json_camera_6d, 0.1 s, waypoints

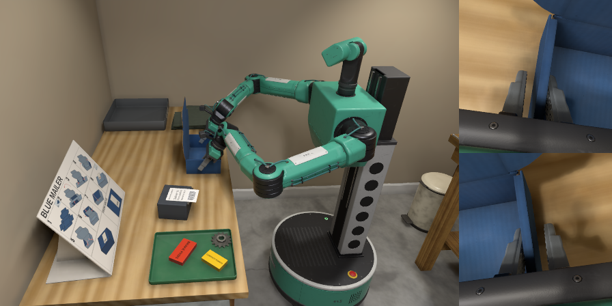R -142 -70 1720, -58 71 40, -5 -52 85, 22. L -127 57 1510, -59 71 39, -6 -52 86, 22. Base. Camera 880, 2 -85 -52
{"right": {"position": [-0.142, -0.070, 1.720], "rotation": [-0.813, -0.474, -0.337, -0.048, -0.523, 0.851], "gripper": 0.022}, "left": {"position": [-0.127, 0.057, 1.510], "rotation": [-0.809, -0.479, -0.342, -0.056, -0.515, 0.855], "gripper": 0.022}, "base": [0.000, 0.000, 0.000]}

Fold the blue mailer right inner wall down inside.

{"right": {"position": [-0.114, -0.102, 1.701], "rotation": [-0.803, -0.486, -0.344, -0.045, -0.526, 0.850], "gripper": 0.022}, "left": {"position": [-0.099, 0.024, 1.493], "rotation": [-0.799, -0.490, -0.348, -0.050, -0.522, 0.851], "gripper": 0.022}, "base": [0.000, 0.000, 0.000]}
